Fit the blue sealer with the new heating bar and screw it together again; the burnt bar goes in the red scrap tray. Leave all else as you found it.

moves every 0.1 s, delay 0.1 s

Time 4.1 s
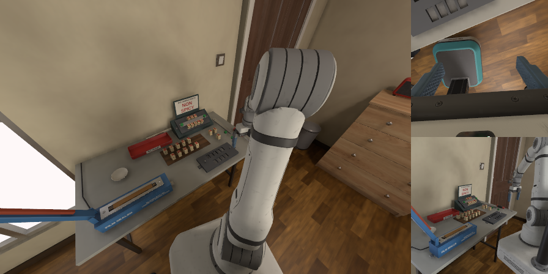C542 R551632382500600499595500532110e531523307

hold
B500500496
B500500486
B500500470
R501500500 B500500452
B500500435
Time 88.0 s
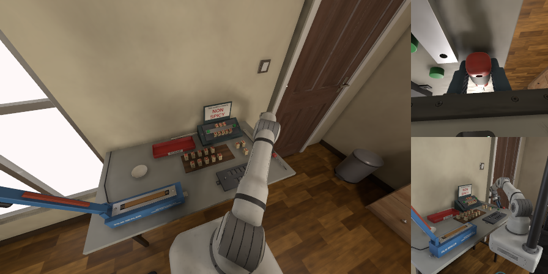C542 R612681413518584449594500533038e565595365

hold
hold
hold
hold
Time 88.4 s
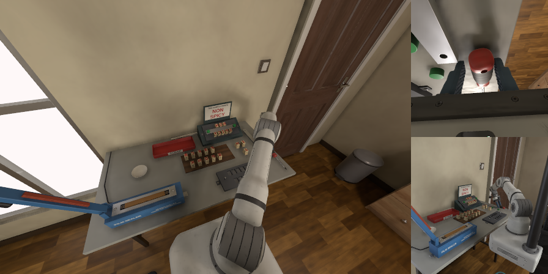C542 R612680413517585450594500533044e565595365

R500486500
R500470499
R497452498501501500500
R493444496501502500522
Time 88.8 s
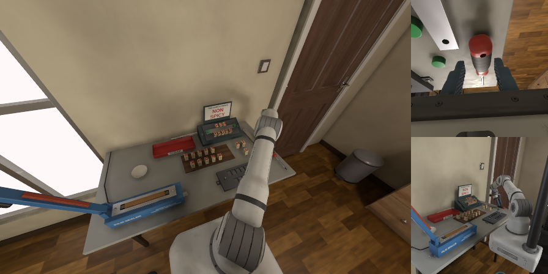C542 R611669413517585450595500532044e564587363

R481444491501504500500
R469451484502507501500
R456464478503511501500
R448479473504513501500
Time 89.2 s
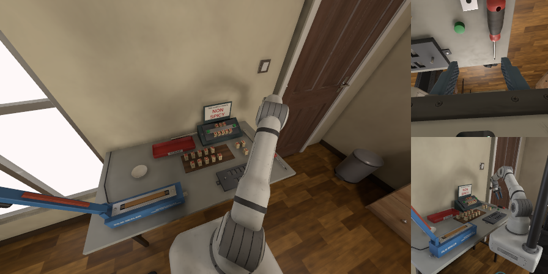C542 R599648407512587452597499523066e557565355

R443492471505514502500
R441498471505515502500
R442500471505515501500
R441501471505515501500
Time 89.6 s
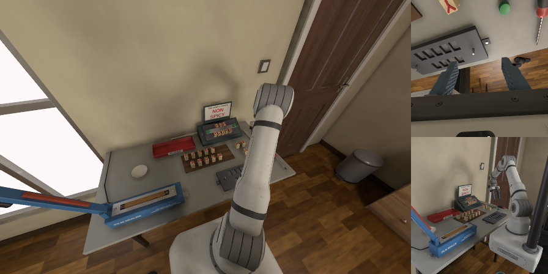C542 R574646395502590457600499502066e547547343

R441501471505515501500
R442501471505515500500
R442501472505514500500
R441500472504514500500
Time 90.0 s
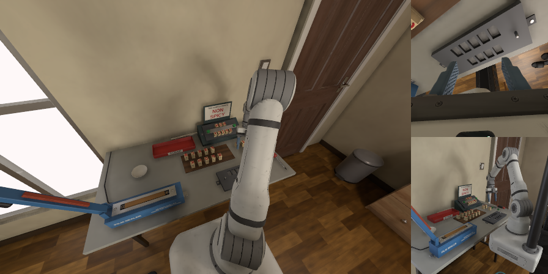C542 R550647383494593465598499482066e536535331

R442500471504515500500
R442501471505515499500
R442501472505515499500
R442500472505514499500
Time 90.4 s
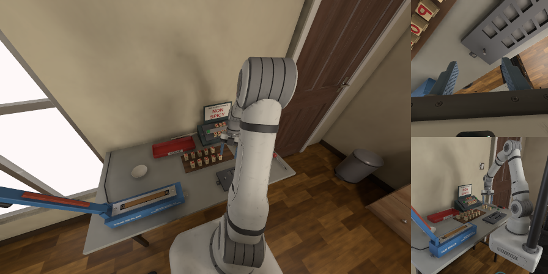C542 R525647371489596473592499461066e526527318

R443500472504514499500
R443500472504514498500
R443500472504515498500
R442500472504515498500
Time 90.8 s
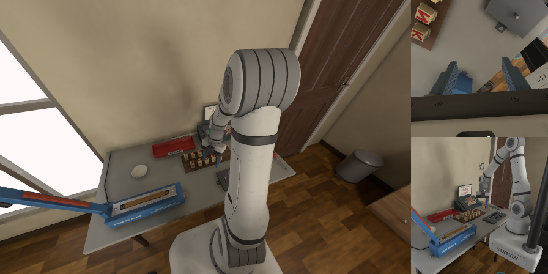C542 R501647358489598482582499443066e518522306

R442500471504514498500
R443501471504514498500
R443500471503515498500
R443500472503515498500
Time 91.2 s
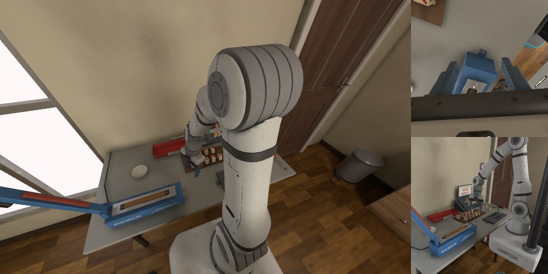C542 R477647346490599490568500427066e513520297

R442500471503514497500
R442500471503514497500
R442500471502514497500
R443500471502514497500
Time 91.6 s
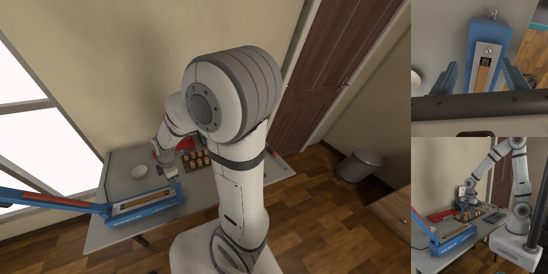C542 R453647334495600497551500414066e504521294

R444501471502514497500
R448503473501513497500
R463511481500509498500
R479517490500505499500
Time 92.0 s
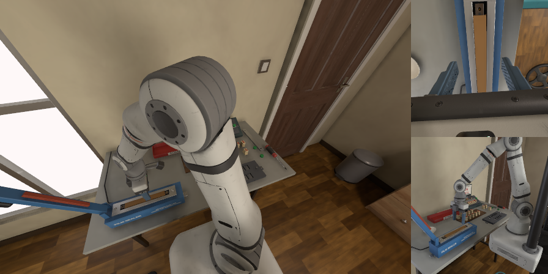C542 R433649324500600500535500407066e492524293

R492512497
hold
R500500500
hold
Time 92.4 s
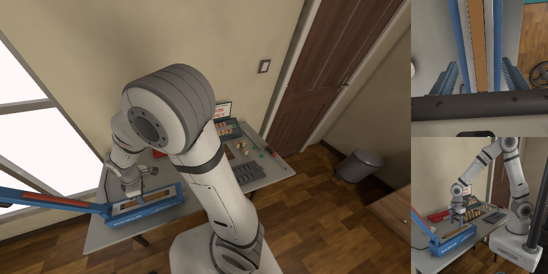C542 R431652323500600500534500406066e488526294

R499502500
R499510500
R499518500
R500520500
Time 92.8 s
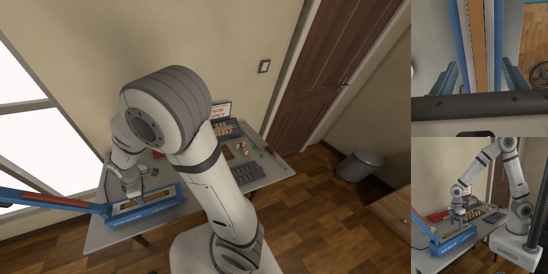C542 R430656323500600500534500406066e485527296

R500518500
R500516500
R500514500
R500508500
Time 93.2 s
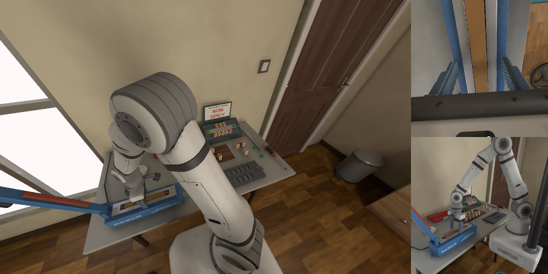C542 R430663323500600500534500406066e481530298

hold
hold
R500499500500500500460
R500500500500500500460
R500500500500500500460
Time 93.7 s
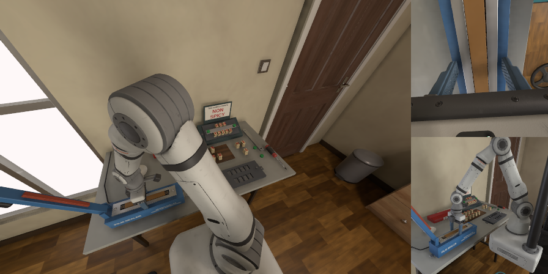C542 R430664323500600500534500406062e480530298

R500500500500500500460
R500500500500500500460
R500500500500500500490
R500500500500500500490
R500500500500500500490
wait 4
R500494500
R500489500
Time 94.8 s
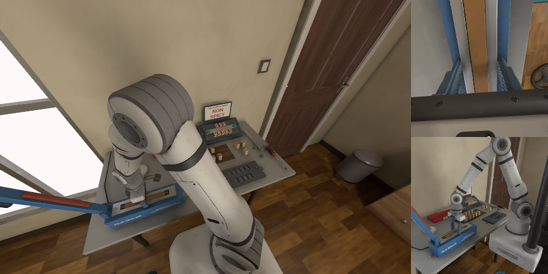C542 R430664323500600500534500406052e481530298

R501491500
R500496500
hold
hold
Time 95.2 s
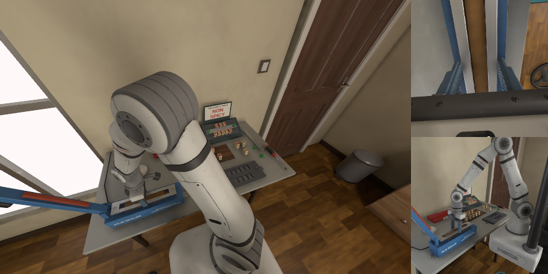C542 R430661323500600500534500406052e482529297

R501486501
R500475506
R496478526
R492490546
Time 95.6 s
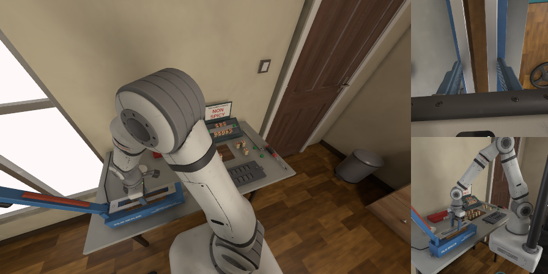C542 R430654325500600500534500406052e486527297

R489502557
R490512555501500500500
R494530539
R496547522
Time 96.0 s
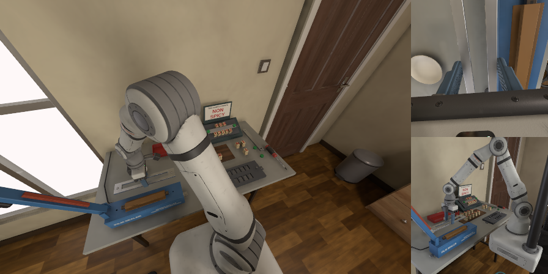C542 R426657347500600500534500406052e479534310

R498552509
R499547502
R501534499
R501522499
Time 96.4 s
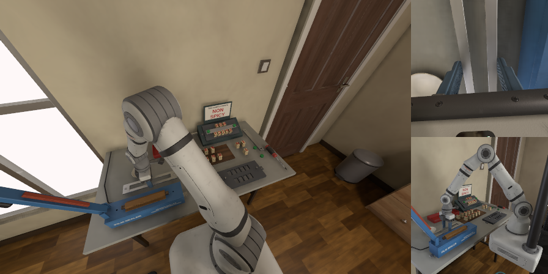C542 R426678351500600500534500406052e469545318

R500510499
R500503499500500500515
hold
hold
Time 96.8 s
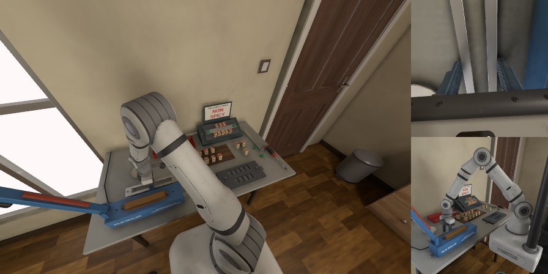C542 R426682351500600500534500406052e468546319

R500499500
hold
hold
hold
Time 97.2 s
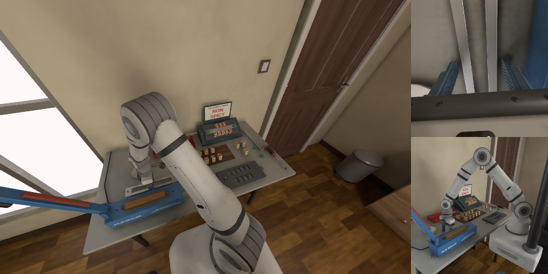C542 R426682351500600500534500406067e468546319

hold
R500486500
R500470500
R501453499
R501444495500500500470
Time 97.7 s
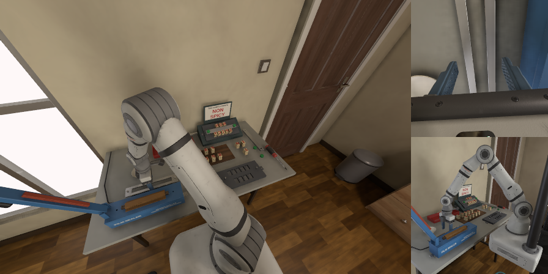C542 R426670351500600500534500406067e473540315

R503447481
R507459464
R509478450
R510493445
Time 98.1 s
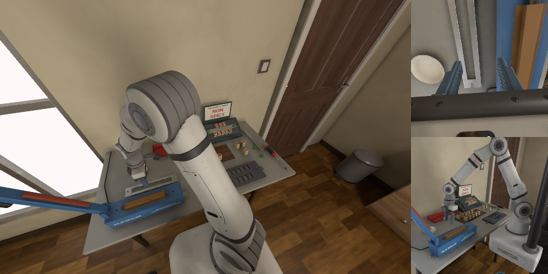C542 R428653337499600501534501406043e484529301

R508500454
R506500468
R503500484
R501501495
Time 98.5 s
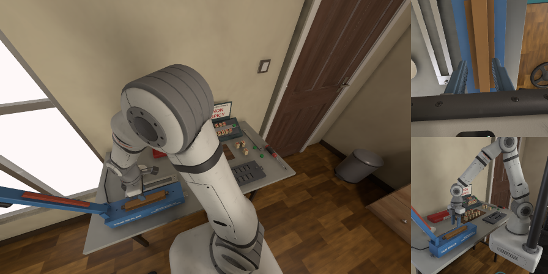C542 R431653323500600501534501406037e488526294

hold
R500500500
R500501500
R500512500
R500523500
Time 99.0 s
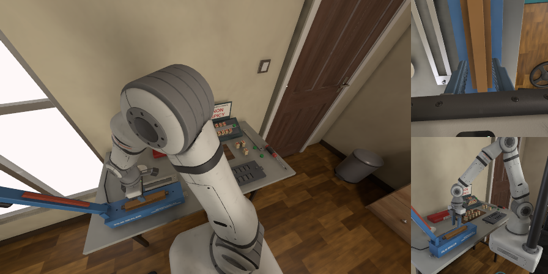C542 R430653323500600500534501406037e486527295

R499525500
R499521500
R500512500
hold
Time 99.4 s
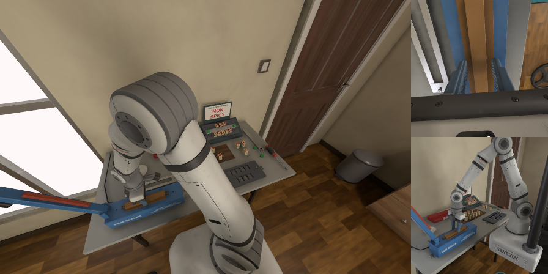C542 R430663323500600500534500406037e480530298

hold
R501499500500500500481
hold
R500500500
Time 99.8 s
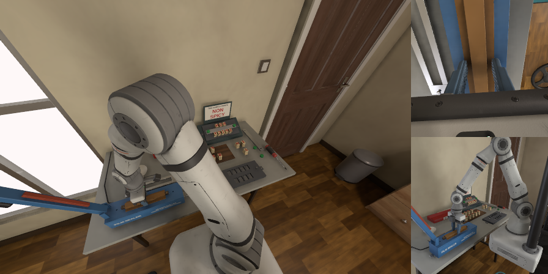C542 R431663323500600500534500406037e480530298

hold
hold
hold
hold
R500500500500500500494
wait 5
R500487501
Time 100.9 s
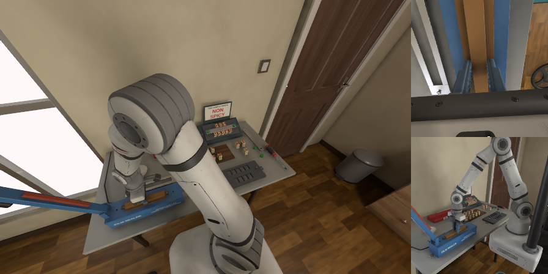C542 R430663323500600500534500406021e480530298

R501476505
R504476523
R506484543
R507492556
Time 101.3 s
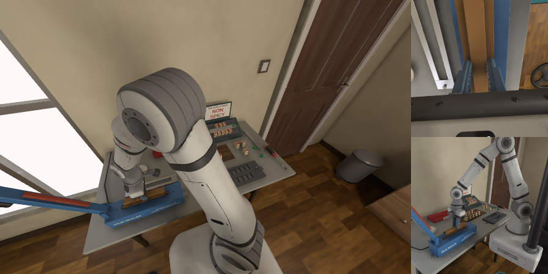C542 R431655329500600500534500406021e486528300

R508497560
R509500560
R509501561
R508504560
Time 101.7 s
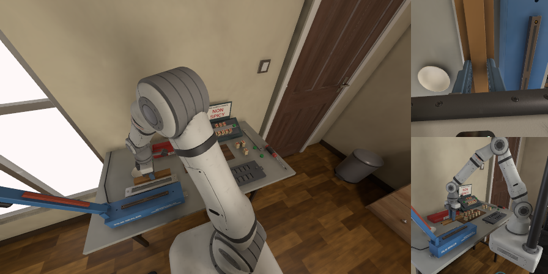C542 R435654354500600499534500406021e486532312

R508511557
R506528544
R504544529
R501550513
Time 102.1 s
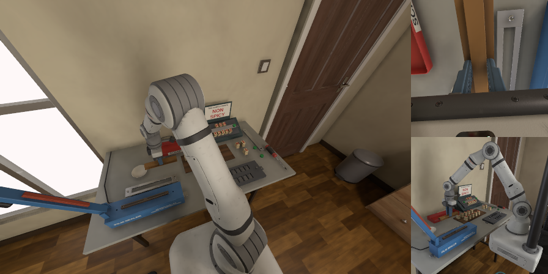C542 R438662375500600499534499406021e482541326

R500546504
R500534499
R500522499
R500510499
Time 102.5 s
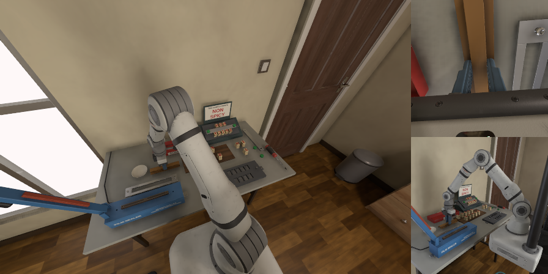C542 R438680378500600500534500406021e477549333

R500503499500500500515
hold
R500500500
hold
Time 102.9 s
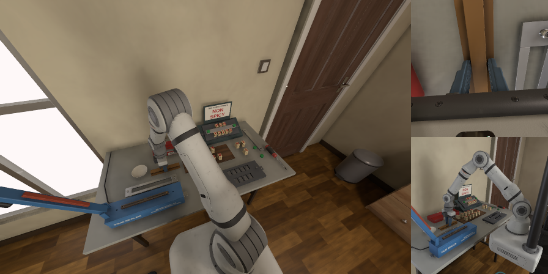C542 R438681377500600500534500406035e476550333

R500499500
hold
hold
R500486500
R500471500
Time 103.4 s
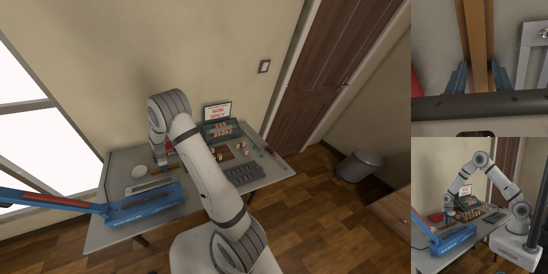C542 R439681377500600500534500406036e477549332

R499455498
R498447494500500500494
R492447482
R487455468
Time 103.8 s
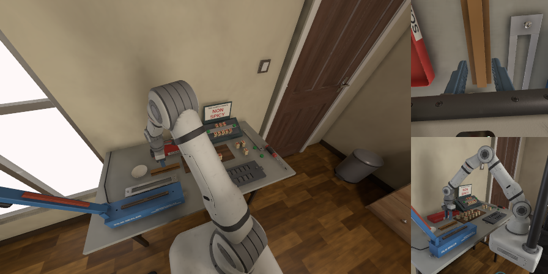C542 R438661376500600500534500406031e483538322

R481472455
R477488447
R475497444
R475500443
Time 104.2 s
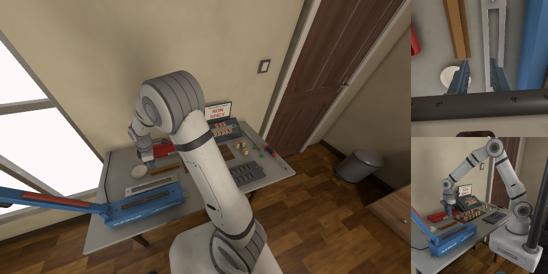C542 R429651356500600500534500406030e483532309

R476501442
R476500443
R476500444
R477500448
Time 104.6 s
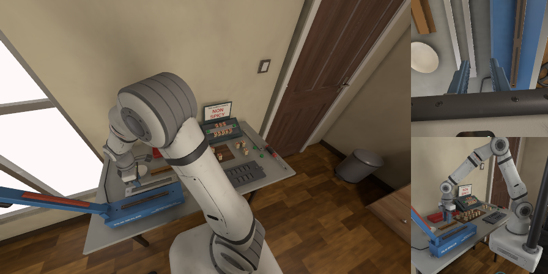C542 R418651332500600501534501406030e480530298

R482500459
R488500472
R494500486
hold
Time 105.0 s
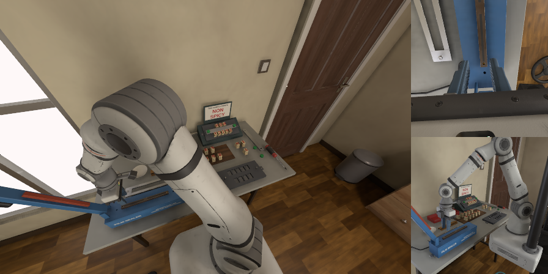C542 R412651316500600501534501406030e477530293

hold
hold
hold
R511504504
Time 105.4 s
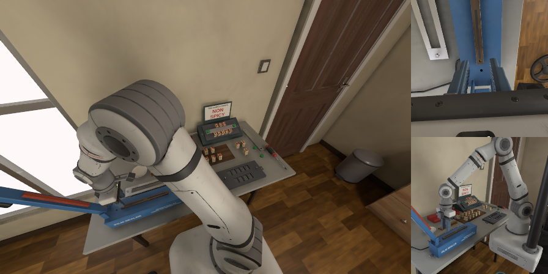C542 R411651316500600500534500406030e477530293

R523507508
R534509512
R537512514
R533517512
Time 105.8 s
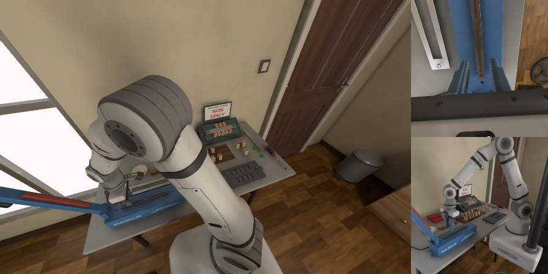C542 R422654320500600500534500406030e482528295

R524520509
R513520505
R505518502
R501510500
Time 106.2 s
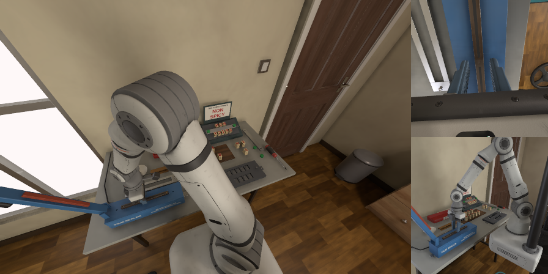C542 R431662323500600500534500406030e481530298

hold
hold
R500500500500500500470
hold
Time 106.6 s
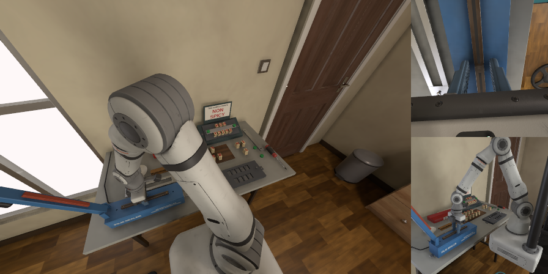C542 R431664323500600500534500406030e480530298

hold
hold
hold
hold
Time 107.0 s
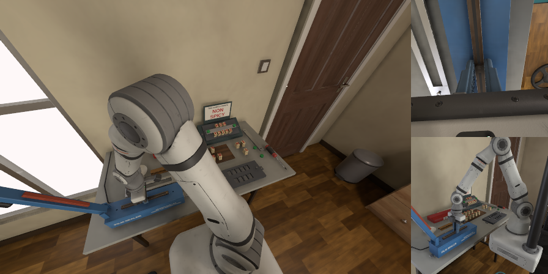C542 R431664323500600500534500406013e480530298

hold
hold
R500487501
R500475505
R503474523
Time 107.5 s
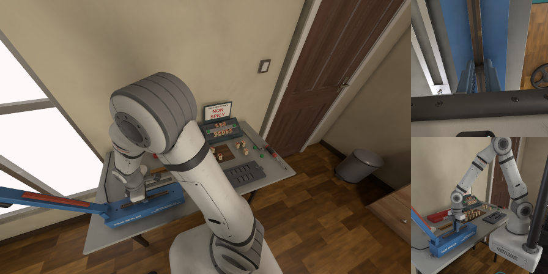C542 R431659324500600500534500406013e483528297

R506482543
R508491556
R508497560
R509500560
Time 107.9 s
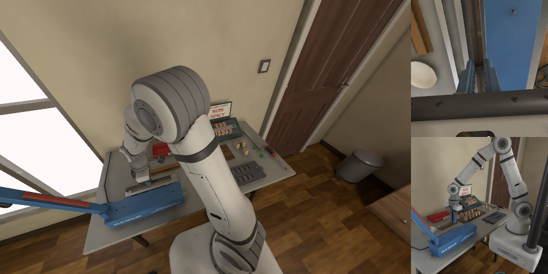C542 R434654345500600499534499406013e486529305

R509500561501501500500
R509500561
R509500561
R508500561
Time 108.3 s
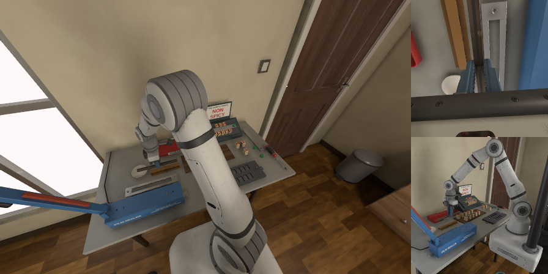C542 R438654371500600499533500406013e486535318

R508500561
R509500560
R509500560
R508500560
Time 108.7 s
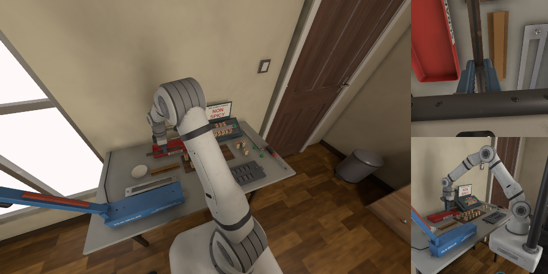C542 R442654397500600499533500406013e485544333

R508502559
R508512553
R506523544501501500500
R503527526
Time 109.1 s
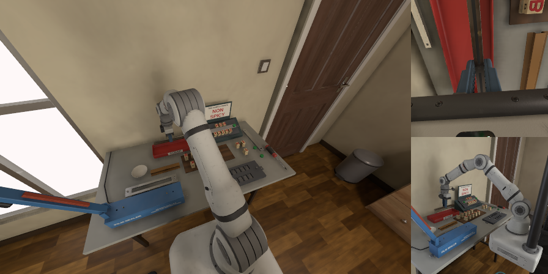C542 R445659419500600499532499405013e485558347

R501524509
R500514500
hold
hold
